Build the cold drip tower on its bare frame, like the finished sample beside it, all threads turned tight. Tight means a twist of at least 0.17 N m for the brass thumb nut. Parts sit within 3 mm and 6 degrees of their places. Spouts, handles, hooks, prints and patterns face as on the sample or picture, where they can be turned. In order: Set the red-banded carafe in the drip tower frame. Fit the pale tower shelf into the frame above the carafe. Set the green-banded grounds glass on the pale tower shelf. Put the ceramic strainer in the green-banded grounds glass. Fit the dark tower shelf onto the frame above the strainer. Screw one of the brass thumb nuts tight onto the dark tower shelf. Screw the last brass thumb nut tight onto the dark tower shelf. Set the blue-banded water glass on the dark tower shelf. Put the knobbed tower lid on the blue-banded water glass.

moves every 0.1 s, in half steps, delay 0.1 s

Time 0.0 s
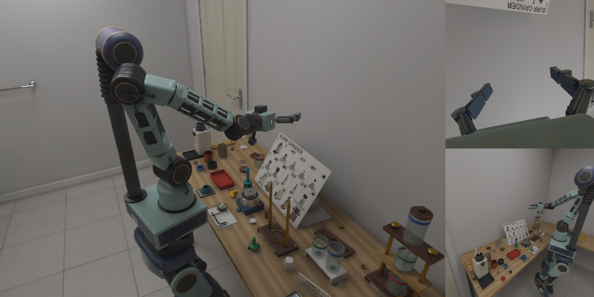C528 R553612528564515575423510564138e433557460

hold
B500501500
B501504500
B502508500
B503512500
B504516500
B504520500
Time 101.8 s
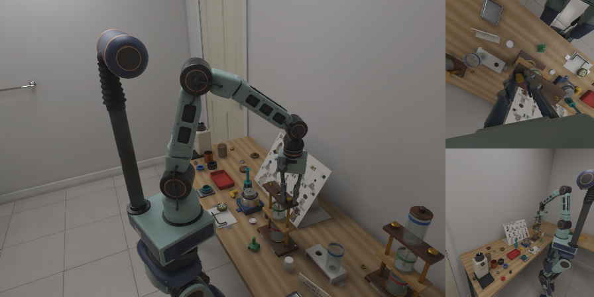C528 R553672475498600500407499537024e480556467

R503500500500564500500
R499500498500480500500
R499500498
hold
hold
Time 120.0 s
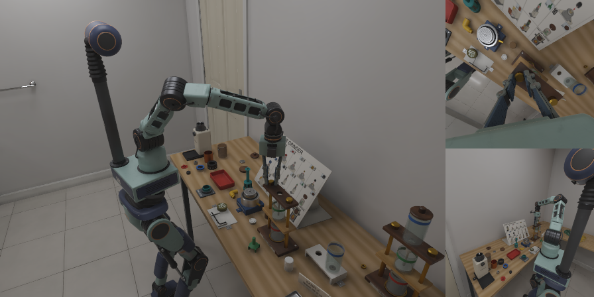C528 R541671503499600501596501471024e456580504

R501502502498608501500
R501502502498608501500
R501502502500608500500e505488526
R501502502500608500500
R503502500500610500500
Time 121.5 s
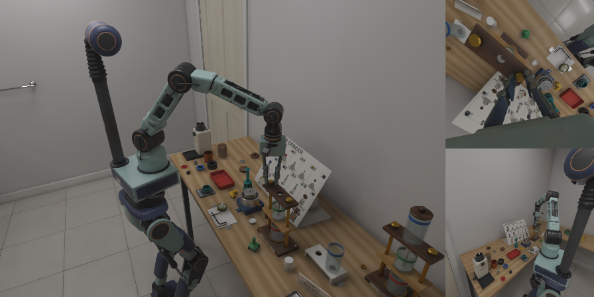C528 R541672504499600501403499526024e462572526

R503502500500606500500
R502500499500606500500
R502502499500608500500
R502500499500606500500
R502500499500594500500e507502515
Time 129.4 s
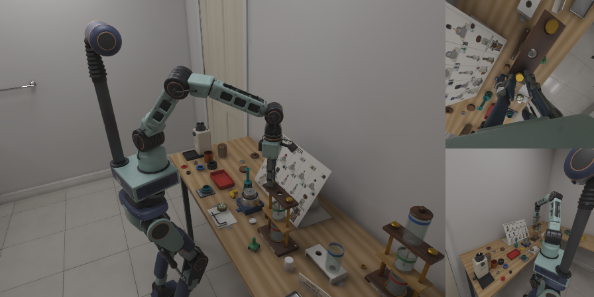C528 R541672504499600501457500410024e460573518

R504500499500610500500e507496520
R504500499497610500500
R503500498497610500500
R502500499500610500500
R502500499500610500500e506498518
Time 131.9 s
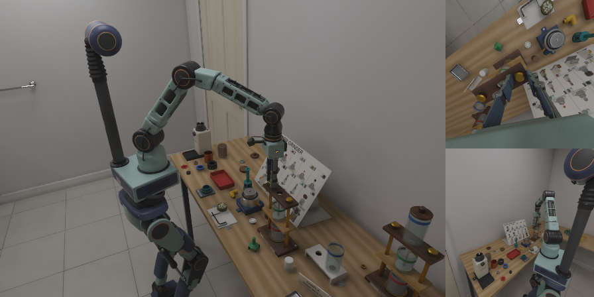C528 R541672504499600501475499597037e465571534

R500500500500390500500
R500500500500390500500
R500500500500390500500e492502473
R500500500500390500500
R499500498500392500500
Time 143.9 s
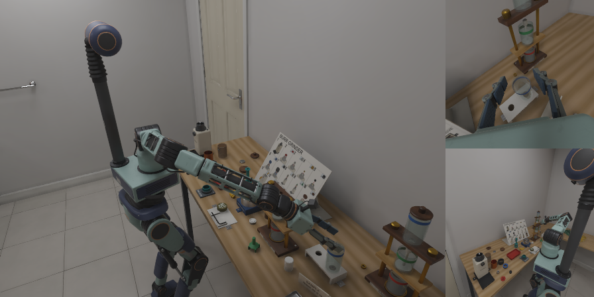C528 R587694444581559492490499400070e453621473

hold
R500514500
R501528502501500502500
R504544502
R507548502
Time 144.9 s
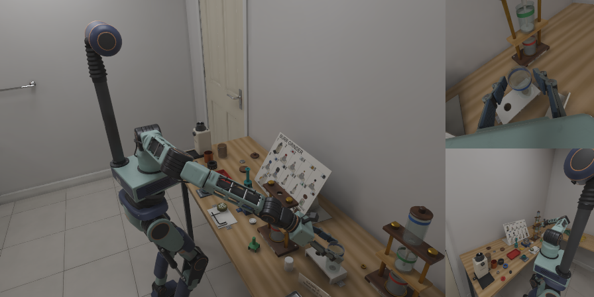C528 R590708445580559492491500400070e456631473

hold
R500502500500500500474
hold
R500500500
hold
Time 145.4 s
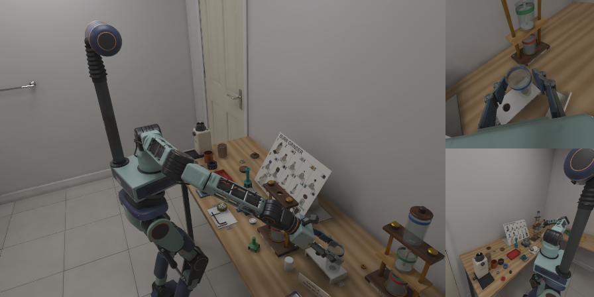C528 R590710445580559492490500400061e457633473

hold
hold
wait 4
R499498498
hold
hold
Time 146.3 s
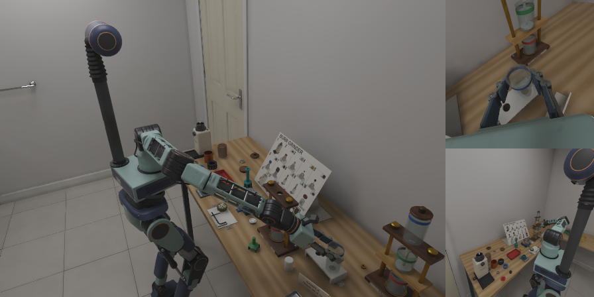C528 R590709445580559492490500400055e457633473

hold
R500482500
R500462500
R497442502
R494430505
R483416513500502500500
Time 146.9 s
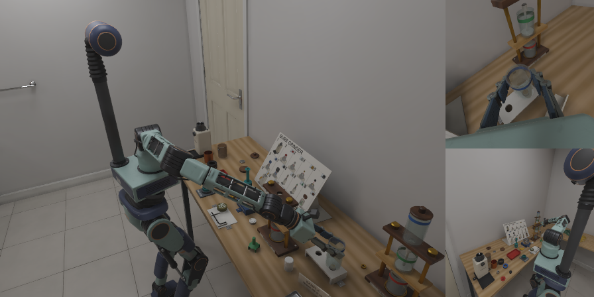C528 R590702445580559492490500400055e456627474

R474406522500504500500
R466404531500506500500
R462408536501508502500
R462410542501508502500
R462412549500508500500
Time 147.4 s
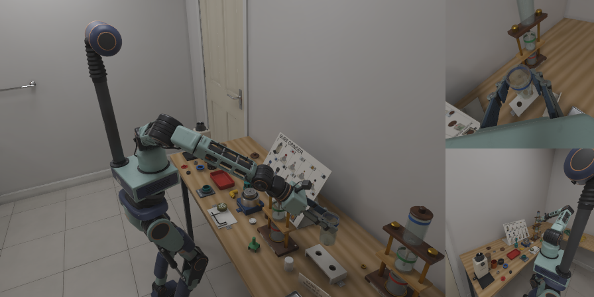C528 R582678452580559488485500401055e449600481

R462414552500508500500
R461416555500510500500
R459420559501510502500
R456426561501510502500
R450434563500512500500
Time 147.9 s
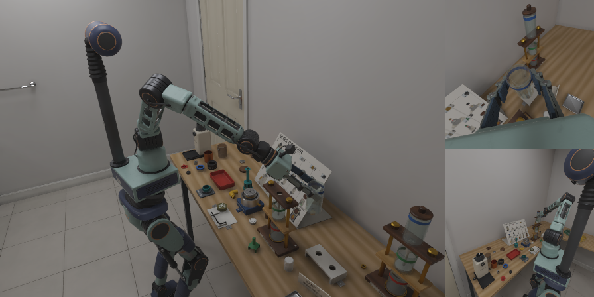C528 R571655466578560481476500403055e441573502

R443444566500512500500
R435462570498514501500
R431484565500514503500
R446500551501510502500
R460512533501508502500
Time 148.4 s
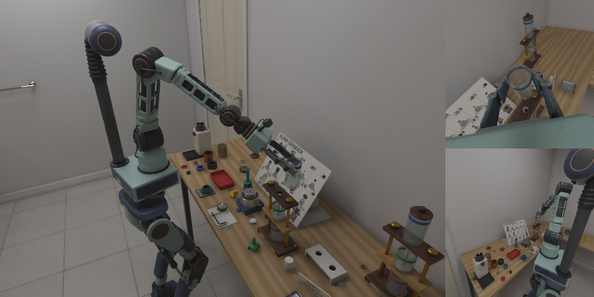C528 R554643484575560471464499407055e431557532

R473522523
R484528515500502500500
R491526504
R498516501498502501500
hold
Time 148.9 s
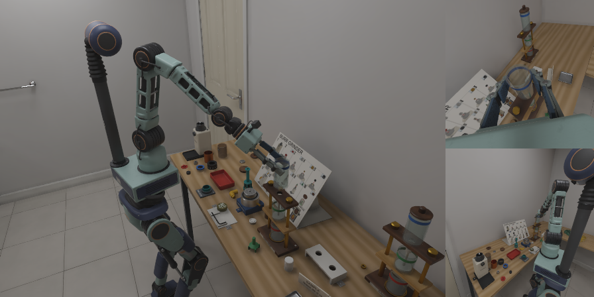C528 R547648489573560468460499408055e431555542

R500498503500500500500
hold
hold
R501512504
R500522503
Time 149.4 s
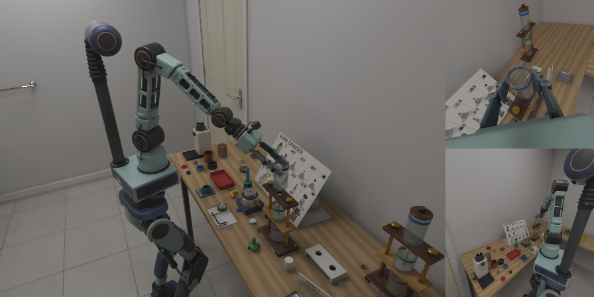C528 R547649489573560467460499408055e432555542

R500524500
R498520501
R498518501
R500518500
R500516500
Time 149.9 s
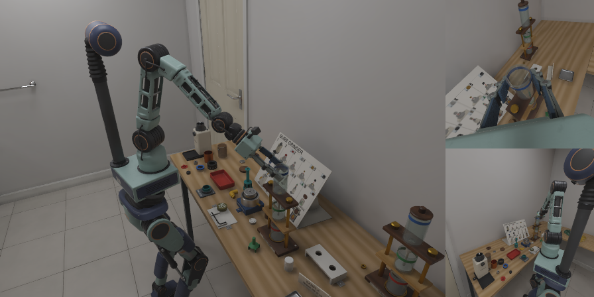C528 R547655490573560467460499408055e435556541

R500514500
hold
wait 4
R498504501
hold
R500504500500500500500
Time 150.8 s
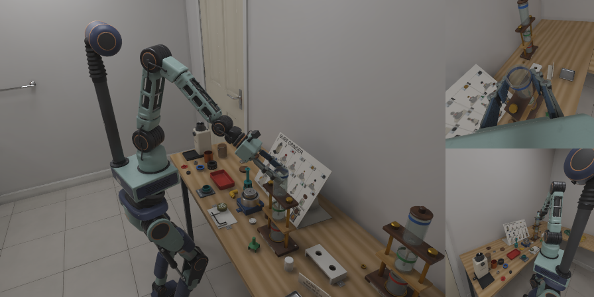C528 R547658490573560467460499408055e436556541

hold
hold
R500500500
hold
hold
hold
R500500500500500500513
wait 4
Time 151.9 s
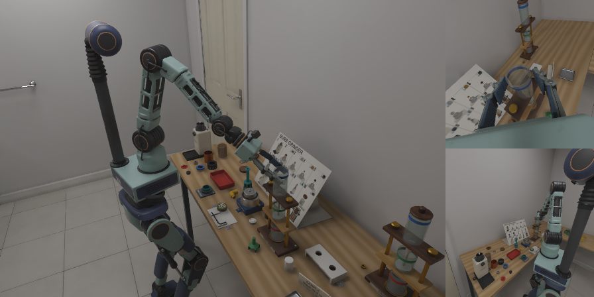C528 R547658490573560467460499408068e436556541

R489494506
R474488512
R464480515
R462476516
R465478519
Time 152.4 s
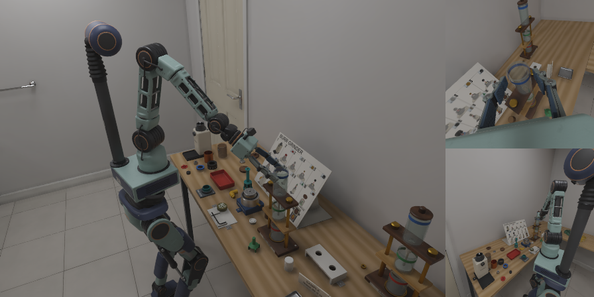C528 R542655492573560467460499408068e431555543

R465482524500498500500
R473490531500496500500
R482498536500494500500
R493508543501492502500
R500514543501492502500
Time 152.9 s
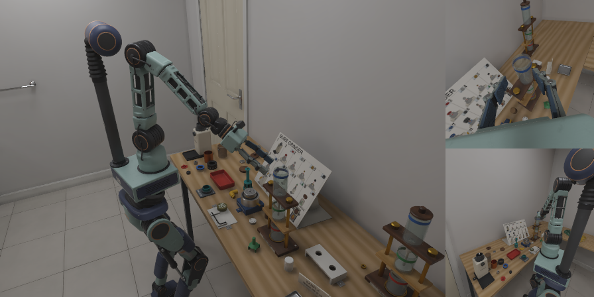C528 R534651499574560469462499407068e420553548

R506518544500492500500
R508520544500490500500
R510520543500490500500
R512520542500490500500
R510520543501490502500
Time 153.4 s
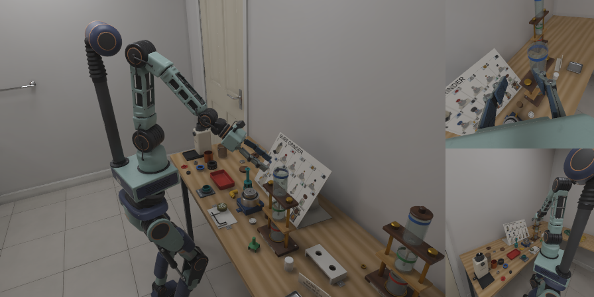C528 R535656511576560475470499405068e421553549

R510520543501490502500
R509520541500492500500
R509518541500492500500
R507516542501490502500
R506516544501490502500
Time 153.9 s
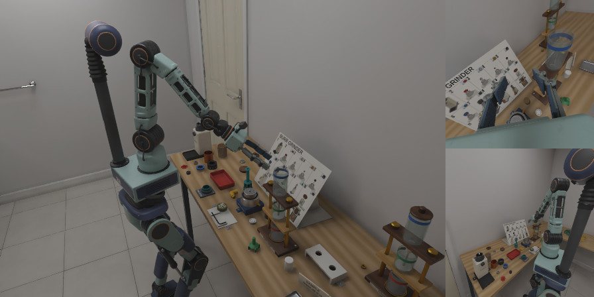C528 R538661523578560483479499402068e426554548

R504516552500490500500
R505518562500488500500
R503524580501484502500
R503526596501482502466
R501528607500478503500
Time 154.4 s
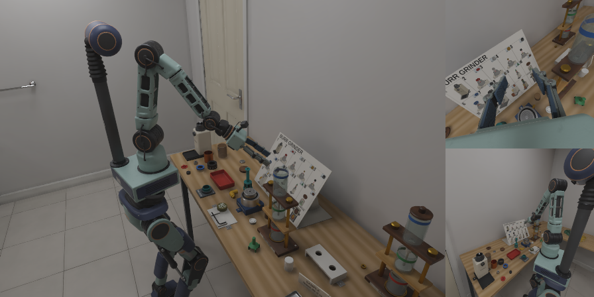C528 R539666539579561491490499401068e429554549

R499528611501478502500
R497530611501478502500
R495532609501478502500
R495534609500478500500e544514509
R497536611500476500500e551518511
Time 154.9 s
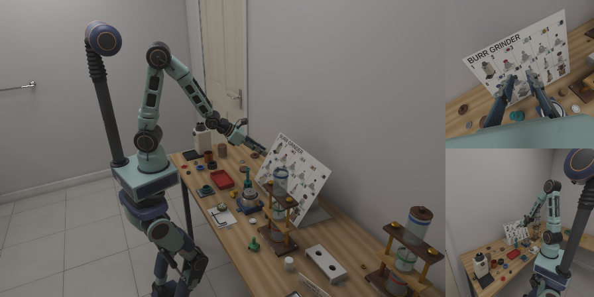C528 R538674568578562507510499400034e438556553

R497536608501476502500e553520517
R497536608503478500500
R494538608502478499500
R494538608500478500500
R493538606500478500500
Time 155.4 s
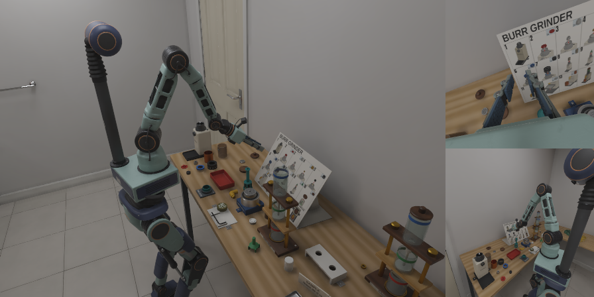C528 R537684598575562523530500405034e453562559

R496538606500478500500
R494538608501478502500
R493538606501478502500
R494540605500478500500
R496542604498478501500e544546537
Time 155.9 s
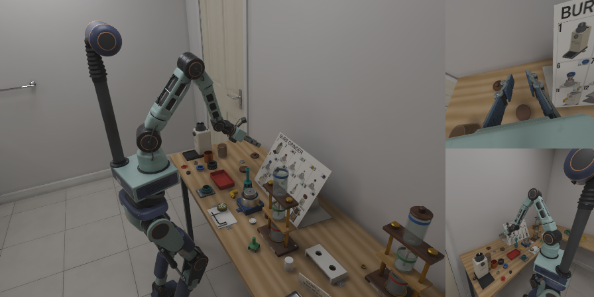C528 R536695628568563538549500413034e466572570

R495544602500480503500
R495548599501480502500
R500558588500482500500
R503566570500486500500
R505560546500490500500
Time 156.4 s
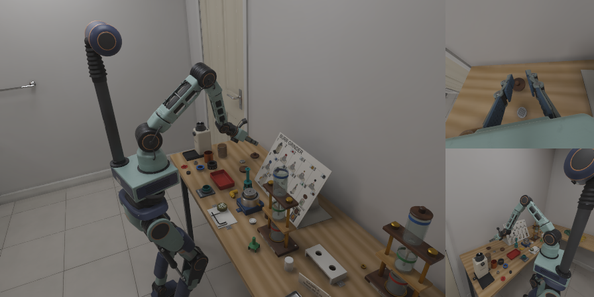C528 R535709655559564549564500423034e477587582

R507546522
R503526508
hold
hold
hold
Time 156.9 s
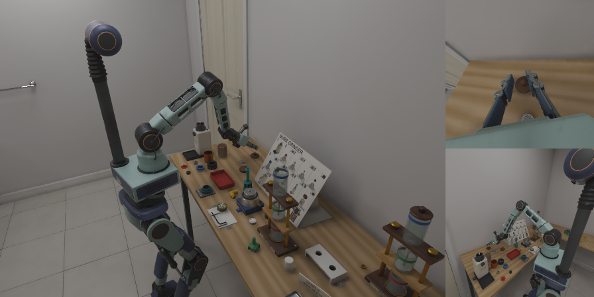C528 R536719662557564552567500426034e482597587

R502500499
hold
hold
R502498499
hold
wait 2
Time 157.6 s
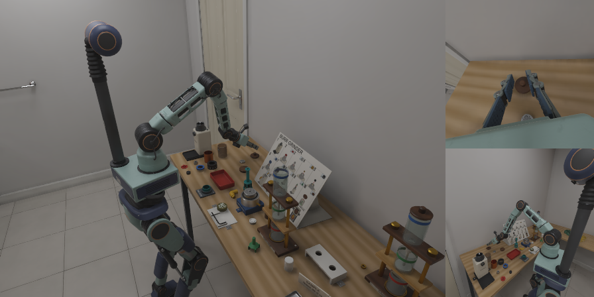C528 R536719662557564552567500426034e482596587

R501516502
R502532503501500502500
R504542505
R506542505
R504534505
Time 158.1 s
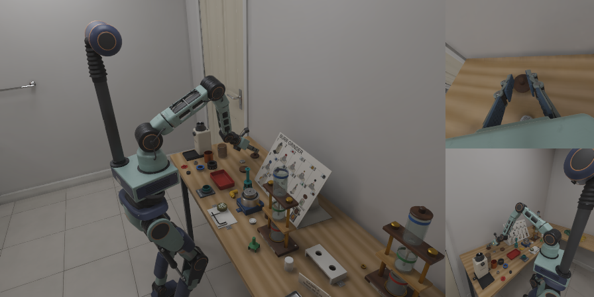C528 R537726663556564552567501426034e485602588

R502522503
R503510500
hold
hold
R500500500500500500474
hold
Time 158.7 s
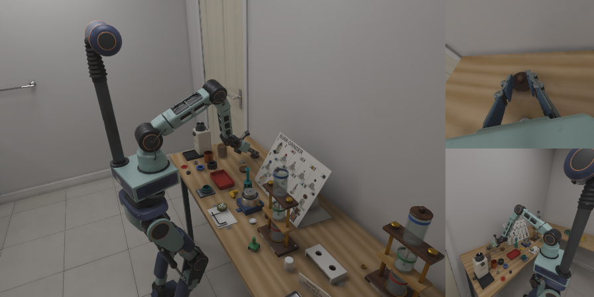C528 R538730663557564552567501426034e487606589

hold
hold
hold
hold
hold
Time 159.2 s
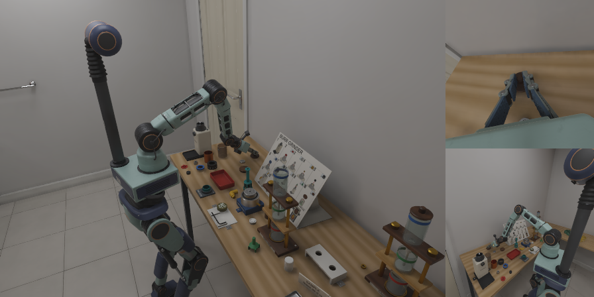C528 R538730663556564552567501426017e487607589

hold
R500482500
R499462498
R501442492e483452481
R501430482498500501500e477440470
R501424459497500502500
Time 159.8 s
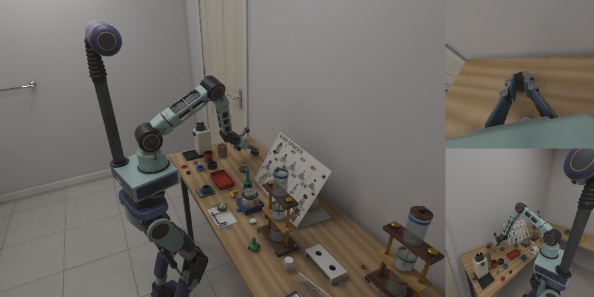C528 R538721662557564552567501426017e483596585

R501426436496500505500
R503432422496500505500
R504440414496502505500
R505446411495502506500
R505448408495502506500
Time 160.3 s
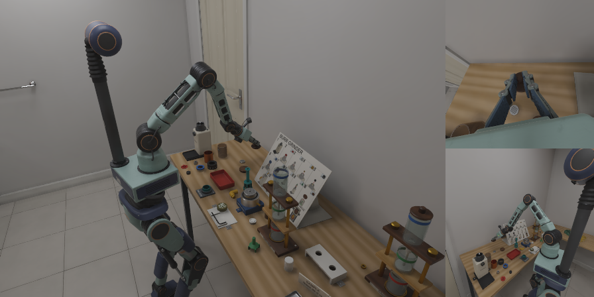C528 R538703645554567550567501426017e475581571

R505450408494502505500
R506452405495504504500
R507452407498508504500
R508452408498510504500
R508452408498512501500
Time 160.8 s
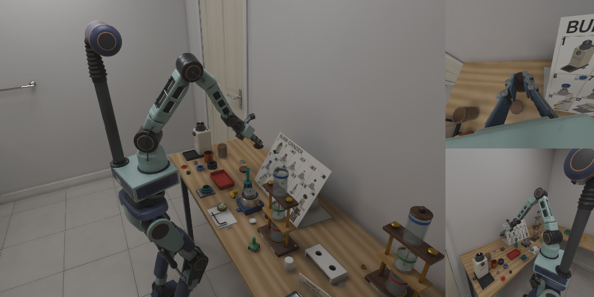C528 R539689619553572545564501423017e464568552

R508450406500516500500
R508452406500518500500
R508452406500520500500
R508454406500520500500
R508456406502520499500
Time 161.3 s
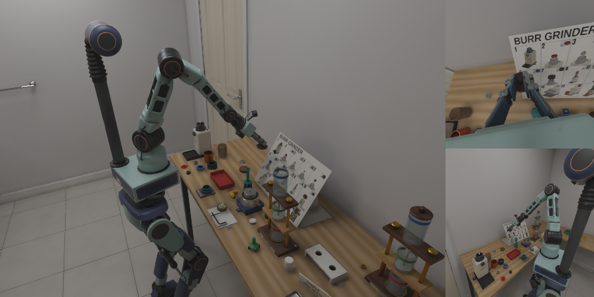C528 R541675594559573536551501414017e448561539

R510456404500522497500
R510454404500524497500
R510456404500526497500
R510456402502526496500
R509456403502526496500
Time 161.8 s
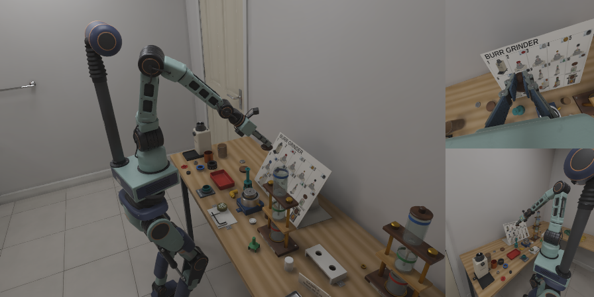C528 R544663567567571522532500405017e432557533

R509456400499526496500
R510458402499526496500
R510458402502528496500
R508458398500530497500
R506458402499528496500
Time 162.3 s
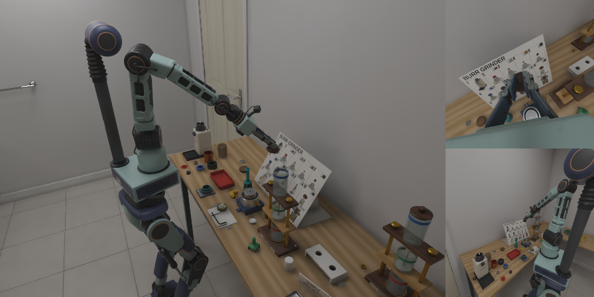C528 R546651540573569506507501400017e422555533

R506456405499528496500
R503456402499528496500
R499456403498528497500
R497458404499528496500
R496462405499526496500
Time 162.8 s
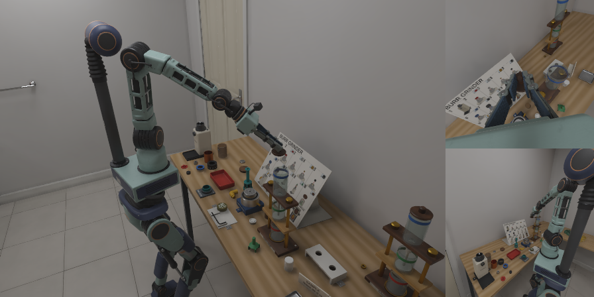C528 R547638511574566484478501402017e419553541

R495472411498524497500
R494490426498520497500
R497510450498516497500
R495526471
R497530490500504500500
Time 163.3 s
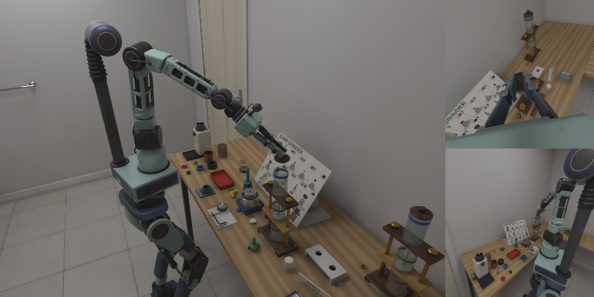C528 R546635491571564470461501408017e422554540

R496520495
hold
hold
hold
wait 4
R498502501
